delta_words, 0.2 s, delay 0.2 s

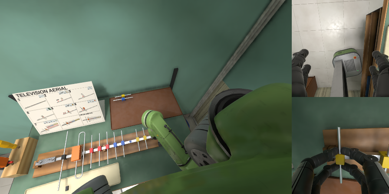R 81 704 212, 21 98 5, -96 21 -20, 1, tips 19 -9 145, 18 8 145, -18 8 145, -18 -9 145. L -484 632 -310, 0 100 0, -15 0 99, 126, tips 18 74 147, 18 -74 147, -18 -74 147, -18 74 147. Base. Head -25 55. Camera 766, 0 82 57, 100 0 0

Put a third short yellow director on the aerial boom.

R left 1 down 3 close 1t500508496i501489495m500489495r500512494 B500500500
